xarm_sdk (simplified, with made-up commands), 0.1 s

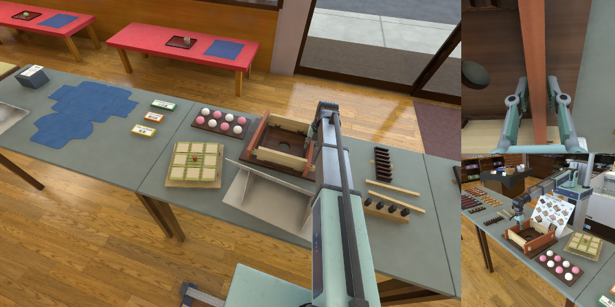R 785 59 63, 0 0 -100, -2 -100 0, 27. Base. Camera 26 195 886, 57 20 -79, 33 -94 0
arm.set_servo_cartesian([785.5, 59.1, 62.6, -179.9, -0.2, -1.0])
arm.set_gripper_position(235)
base.move(0.0, 0.0, 0.0)

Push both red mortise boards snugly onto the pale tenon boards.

arm.set_servo_cartesian([785.5, 59.1, 97.6, -179.9, -0.2, -0.9])
base.move(0.0, -0.2, 0.0)
